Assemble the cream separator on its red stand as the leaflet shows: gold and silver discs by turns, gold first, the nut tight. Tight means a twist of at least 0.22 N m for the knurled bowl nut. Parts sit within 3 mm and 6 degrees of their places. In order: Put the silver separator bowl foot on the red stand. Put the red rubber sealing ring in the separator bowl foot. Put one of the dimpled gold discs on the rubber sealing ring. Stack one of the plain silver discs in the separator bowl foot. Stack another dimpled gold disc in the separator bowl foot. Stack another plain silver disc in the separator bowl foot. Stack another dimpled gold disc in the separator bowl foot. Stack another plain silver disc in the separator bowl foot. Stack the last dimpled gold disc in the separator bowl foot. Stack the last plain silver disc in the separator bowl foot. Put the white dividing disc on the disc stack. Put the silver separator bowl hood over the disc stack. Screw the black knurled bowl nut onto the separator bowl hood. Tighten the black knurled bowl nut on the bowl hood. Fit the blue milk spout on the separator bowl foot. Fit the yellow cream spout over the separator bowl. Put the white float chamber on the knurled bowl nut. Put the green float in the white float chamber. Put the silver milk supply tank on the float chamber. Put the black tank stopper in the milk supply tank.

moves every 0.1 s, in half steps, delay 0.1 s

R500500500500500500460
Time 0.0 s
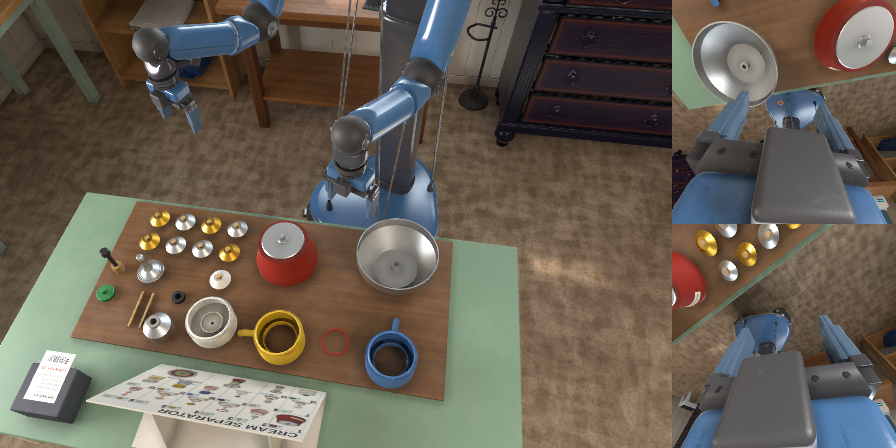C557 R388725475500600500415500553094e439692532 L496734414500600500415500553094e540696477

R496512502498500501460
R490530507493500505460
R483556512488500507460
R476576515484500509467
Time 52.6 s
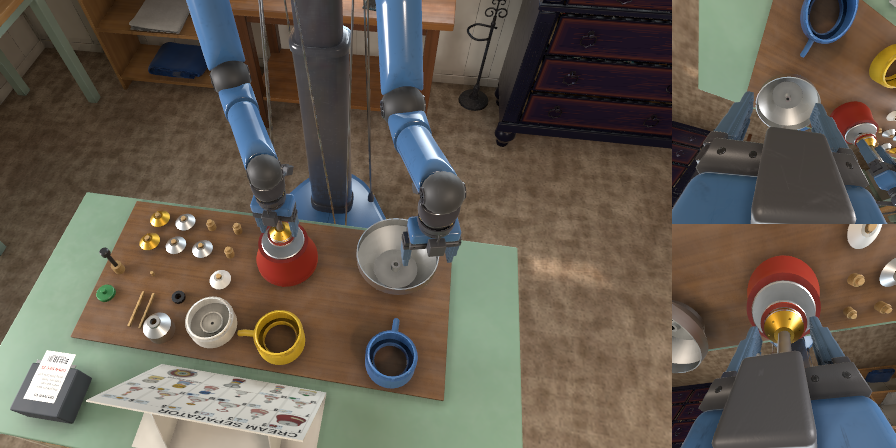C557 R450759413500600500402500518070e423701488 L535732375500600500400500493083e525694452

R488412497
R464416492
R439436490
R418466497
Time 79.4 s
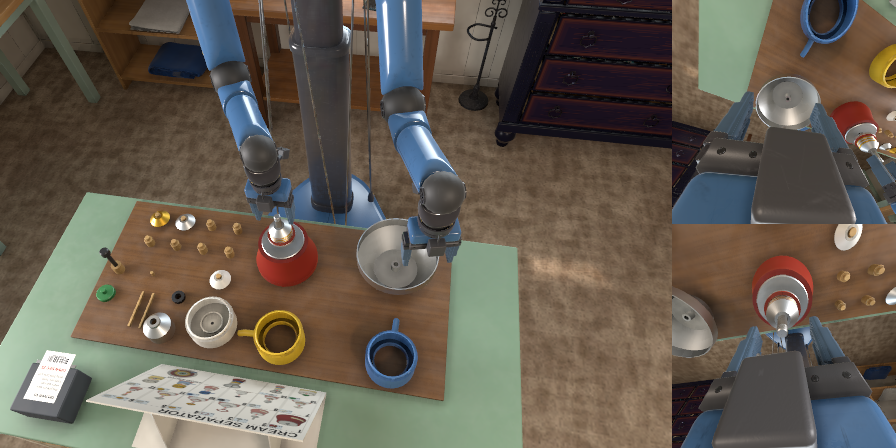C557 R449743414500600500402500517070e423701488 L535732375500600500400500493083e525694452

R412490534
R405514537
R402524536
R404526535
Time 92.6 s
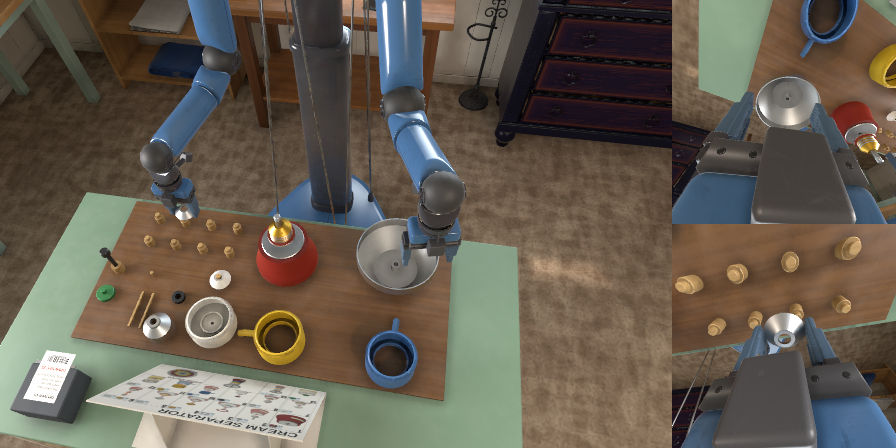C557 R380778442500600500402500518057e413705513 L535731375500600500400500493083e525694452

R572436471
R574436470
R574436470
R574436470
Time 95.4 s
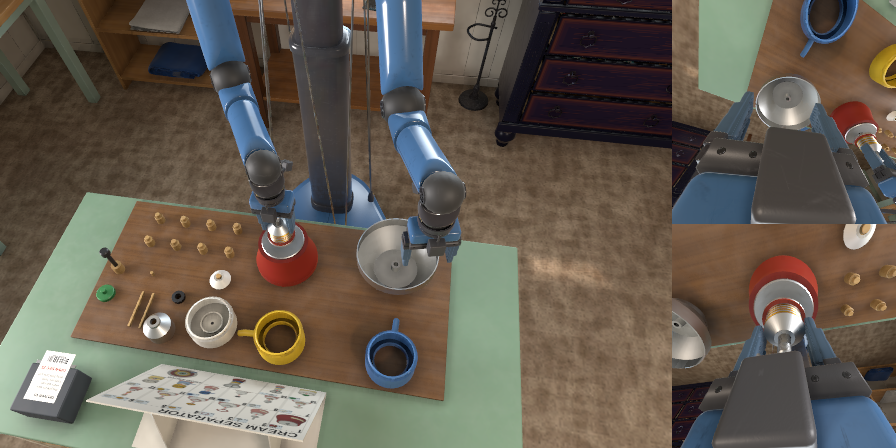C557 R450757413500600501402500518057e423701488 L535731375500600500400500493083e525694452

hold
R500500500500500500514
R500500500500500500513
hold
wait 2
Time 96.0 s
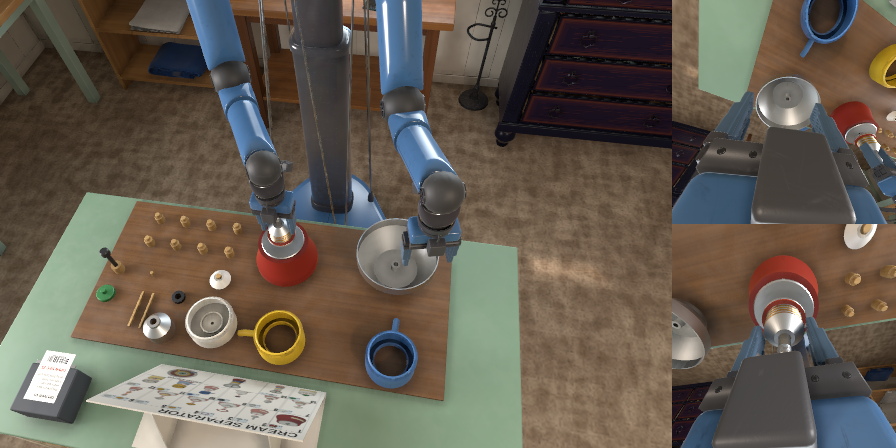C557 R450757413500600501402500518068e423701488 L535731375500600500400500493083e525694452

hold
R500494500
R497476499
R493458494
R474448474
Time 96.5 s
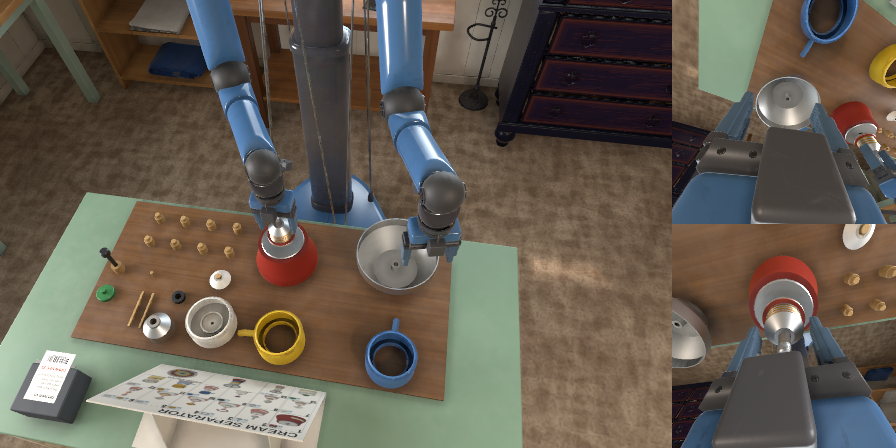C557 R450754413500600501402500517070e423701488 L535731375500600500400500493083e525694452

R451450454
R431472447500500500500
R420500452
R420530467
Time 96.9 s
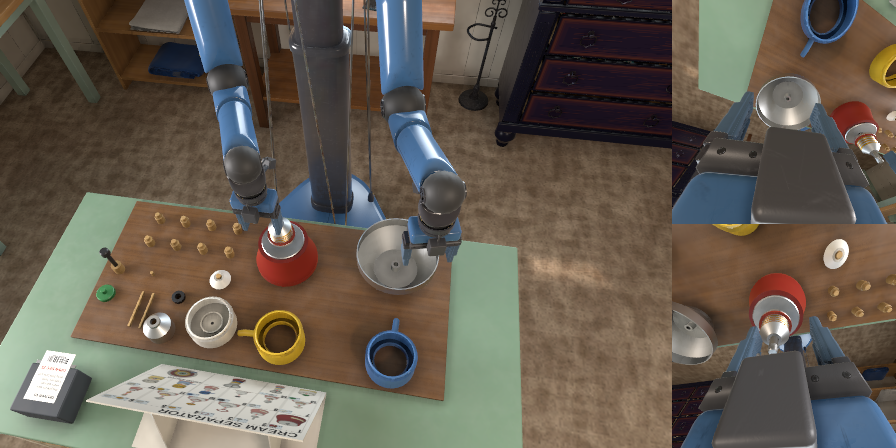C557 R440745404500600500402500518070e421699481 L535731375500600500400500493083e525694452

R425554483
R429570492
R435576496
R440580498
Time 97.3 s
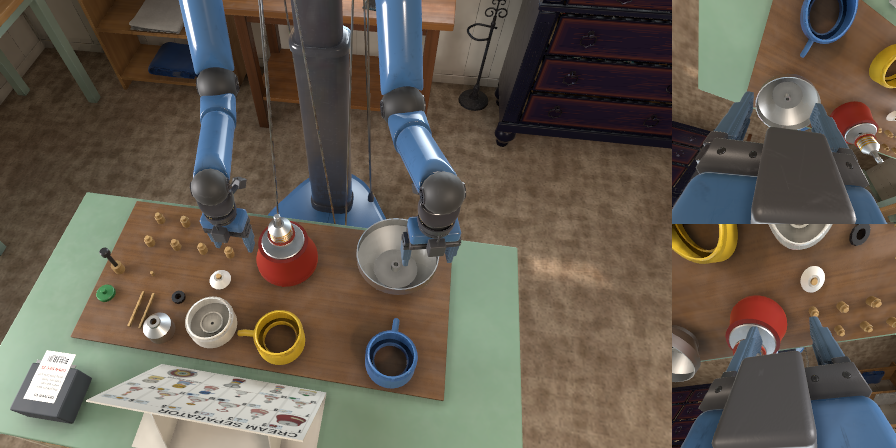C557 R423756399501600501402501518070e416698478 L535731375500600500400500493083e525694452

R441582495
R447578495
R456570495
R472550495
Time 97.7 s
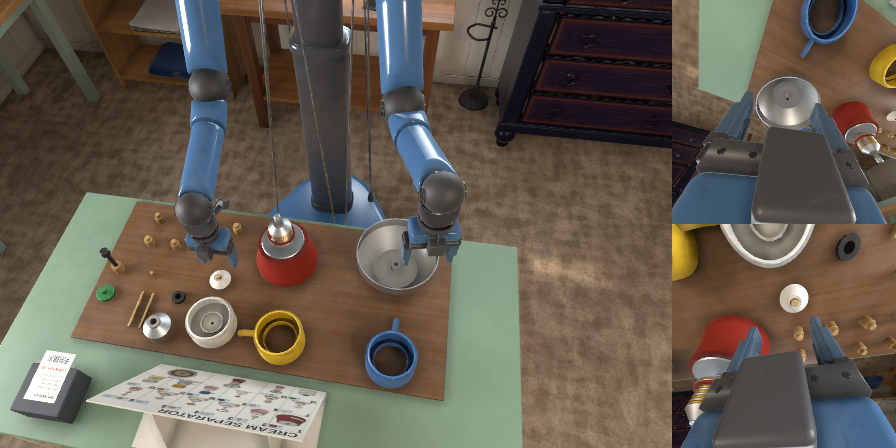C557 R410774398501600501402500517070e412697475 L535731375500600500400500493083e525694452

R487528499
R496510500
hold
hold
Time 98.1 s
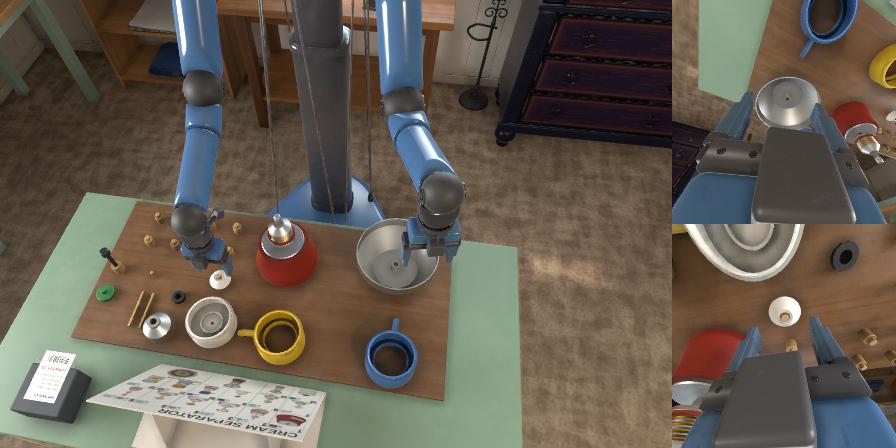C557 R406781397500600501402500517070e411695472 L535731375500600500400500493083e525694452

hold
R500502500
R500510500e500508500 L500508500e500508500
R500520500e501522502 L500522500e500522500
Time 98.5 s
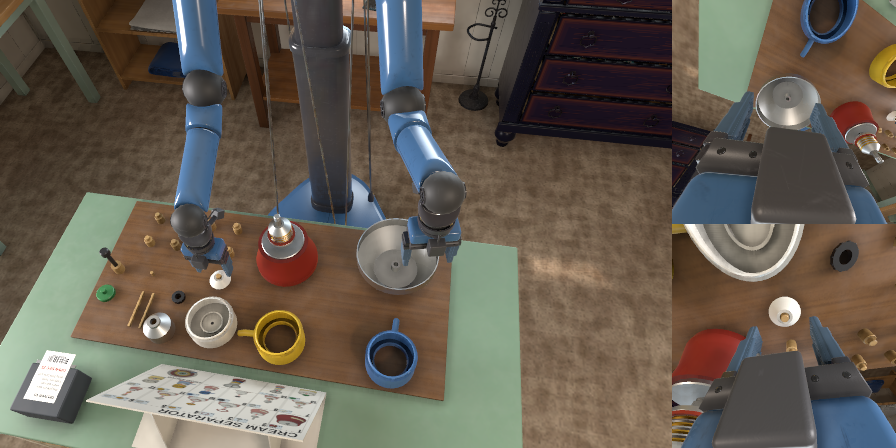C557 R406781397500600500402500517070e411695472 L535731375500600500400500493083e525694452

R501526502e501530502 L500526500e500528500
R500520500e501522502 L500518500e500522500
L500506500
hold
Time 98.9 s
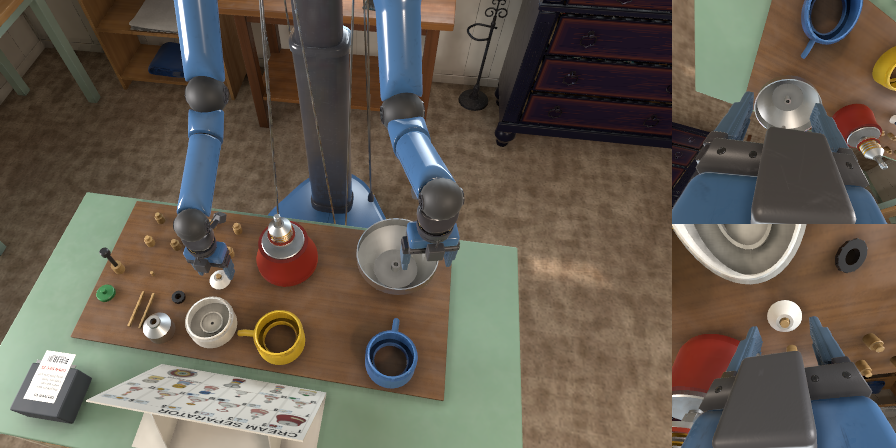C557 R406786397500600500402500517070e411700472 L535736375500600500400500493083e525699452

hold
hold
hold
R501512502
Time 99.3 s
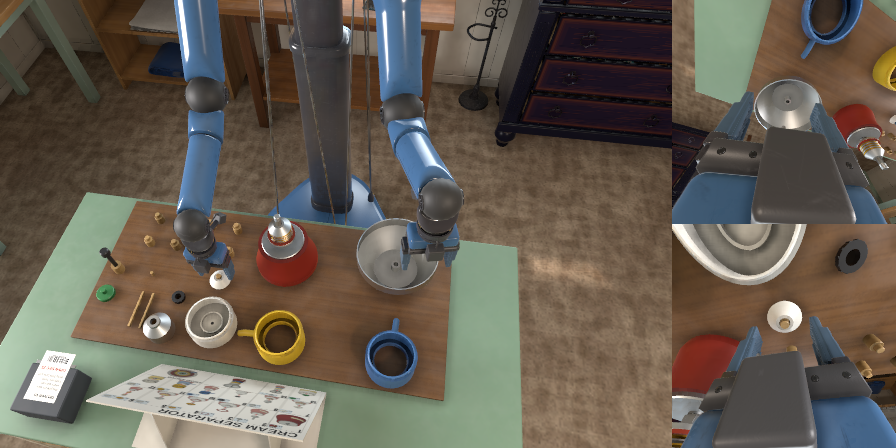C557 R406786397500600500402500518070e411700472 L535736375500600500400500493083e525699452

R499528503
R498536501498500501500
R500536500
R500528500
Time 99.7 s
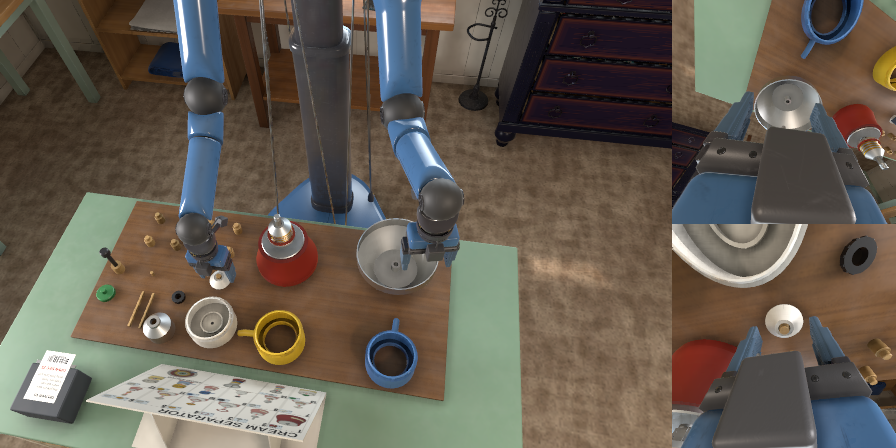C557 R406792397500600500402500518070e410699470 L535736375500600500400500493083e525699452

R500518500
hold
hold
hold
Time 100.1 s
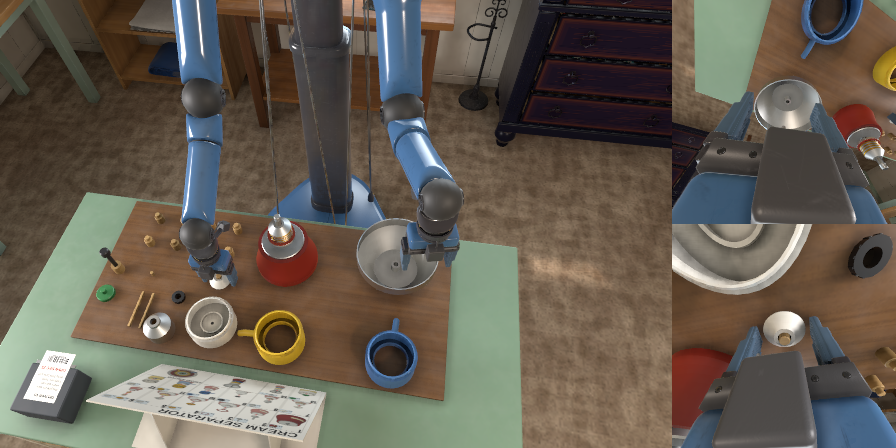C557 R406796397500600500402500518070e410697466 L535736375500600500400500493083e525699452

hold
R500500500500500500460
R500500500500500500460
R500500500500500500460
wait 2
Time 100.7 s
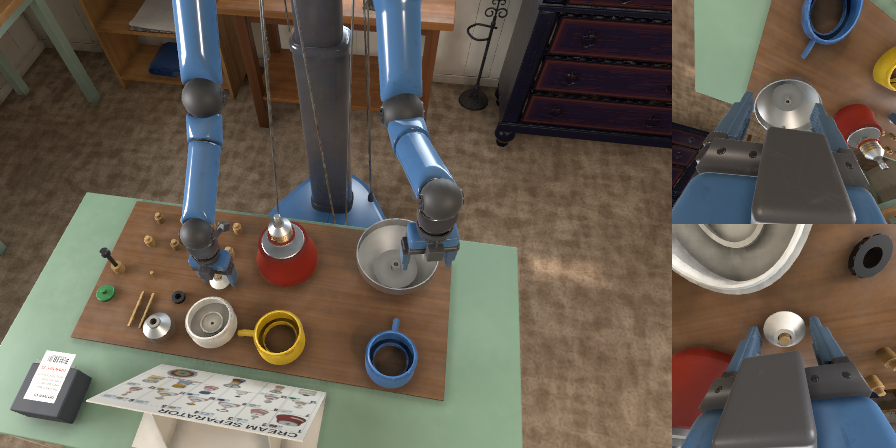C557 R406796397500600500402500517070e410697466 L535736375500600500400500493083e525699452

R500498500500500500460
R500498500500500500490
R500500500500500500490
R500488500500500500490
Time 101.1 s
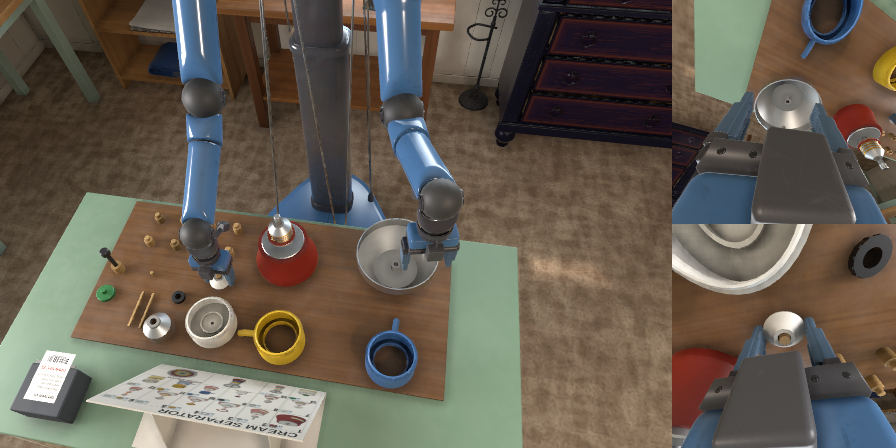C557 R406796397500600500402500517057e410697466 L535736375500600500400500493083e525699452

R500466500
R499440503
R501414502
R505402502
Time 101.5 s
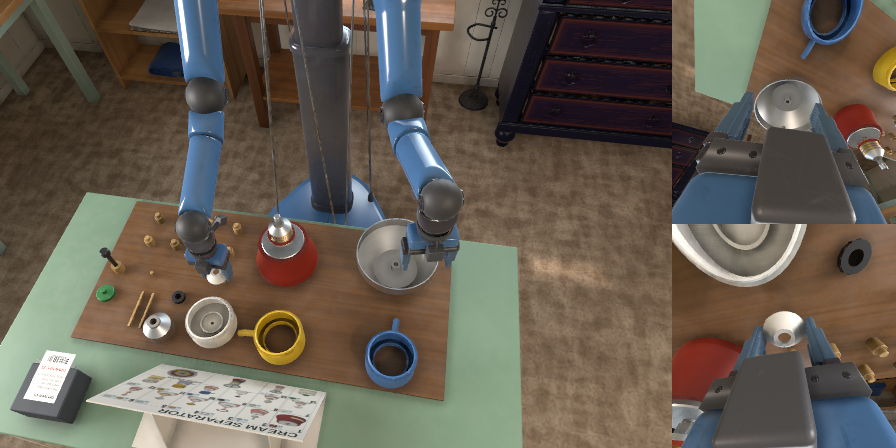C557 R406786397500600499402500517057e411700472 L535737375500600500400500493083e525699452

R513400505
R524404509
R540408515
R552410519
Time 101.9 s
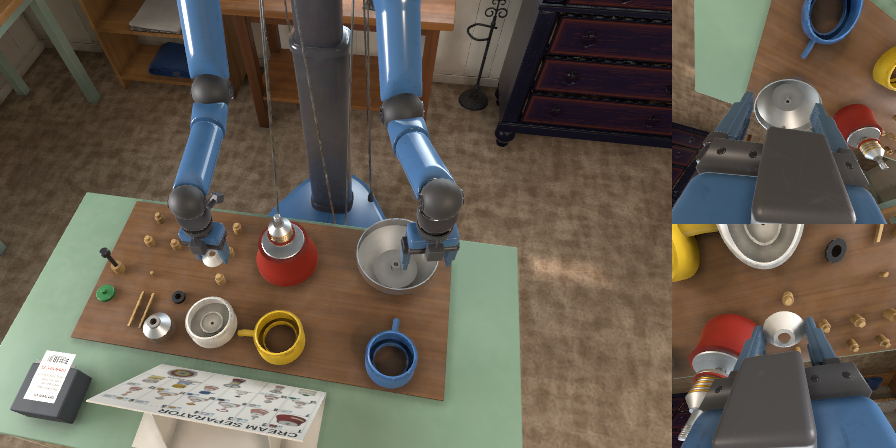C557 R409764399500600499402500518057e412703479 L535736375500600500400500493083e525699452

R559414520
R563420520
R571428522
R581444526
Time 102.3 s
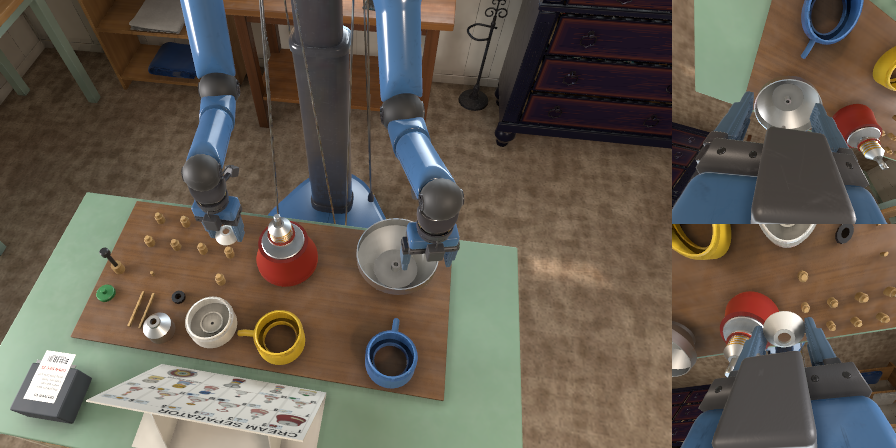C557 R423746404500600499402500518057e416704482 L535736375500600500400500493083e525699452

R590466531
R591490532
R586510532
R568518527
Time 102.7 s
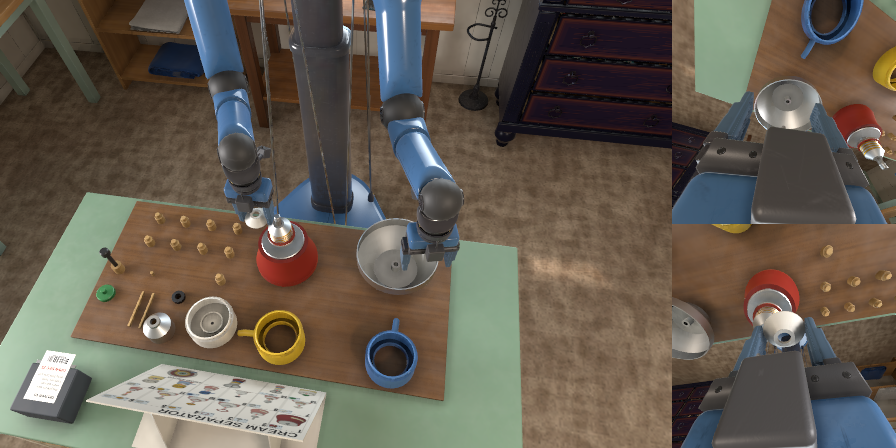C557 R442740410499600500402499518057e421705484 L535736375500600500400500493083e525699452

R543516518
R522510510
hold
R500502500
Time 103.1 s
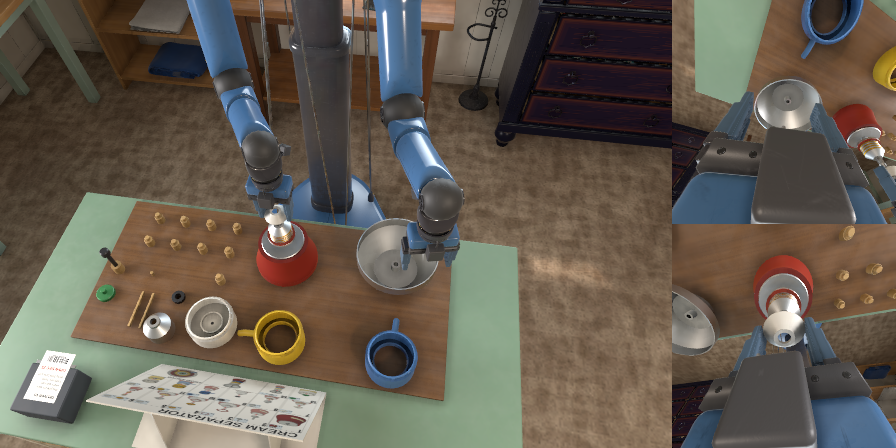C557 R450743414500600500402500518057e424705486 L535736375500600500400500493083e525699452

hold
hold
R501516502
R499534503
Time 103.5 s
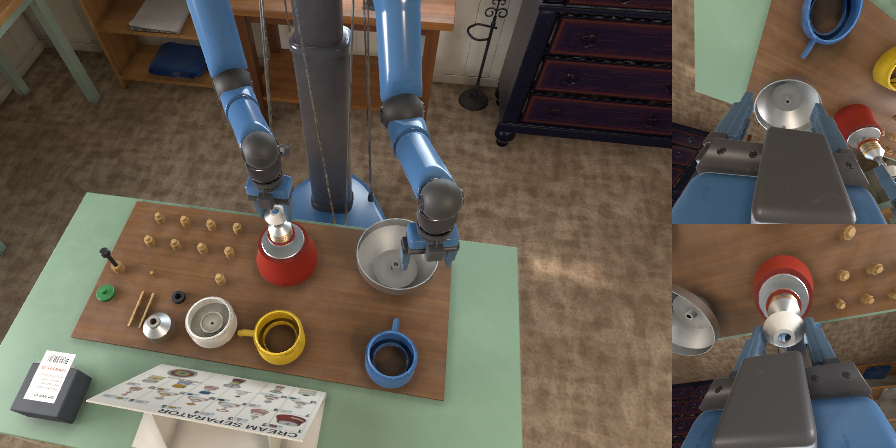C557 R450745414500600500402500518057e423705487 L535736375500600500400500493083e525699452

R499546503
R500548500
R500538500
R500524500
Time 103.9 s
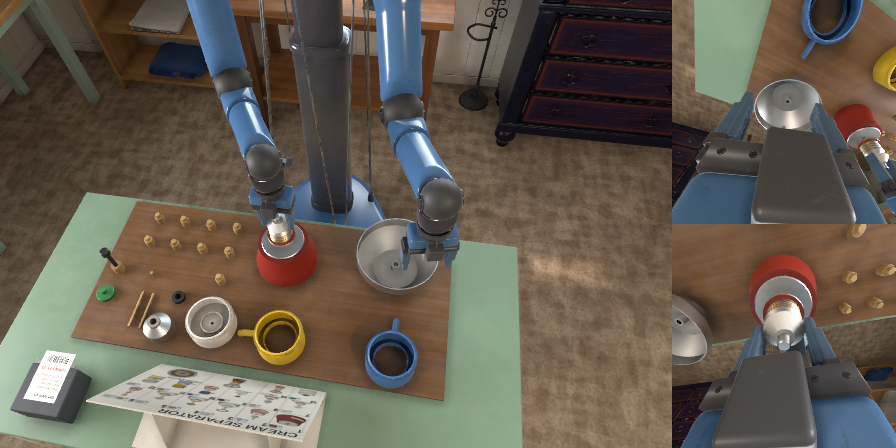C557 R450754414500600500402500518057e423706488 L535736375500600500400500493083e525699452

R500510500
R500502500
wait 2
R501500502500500500525
hold
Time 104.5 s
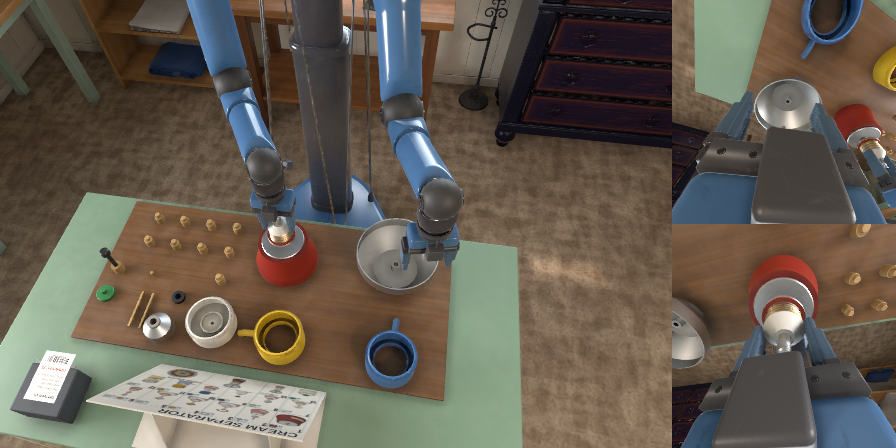C557 R450756414500600500402500518057e423706489 L535736375500600500400500493083e525699452

hold
hold
R500500500
hold
